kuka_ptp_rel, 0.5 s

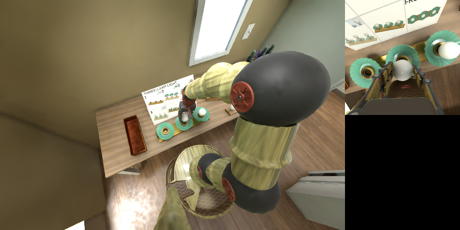R joints -1 -12 37 120 0 34 3, 389 9 166, 1 0 -100, -4 -100 0, 56. Torso joints 248. Base. Camera 38 178 901, 46 -10 -88, -21 -98 0

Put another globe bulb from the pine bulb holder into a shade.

PTP_REL {A1 0.26, A2 0.91, A3 1.04, A4 -0.08, A5 0.01, A6 -1.87, A7 -0.28}
GRIP(52.0)
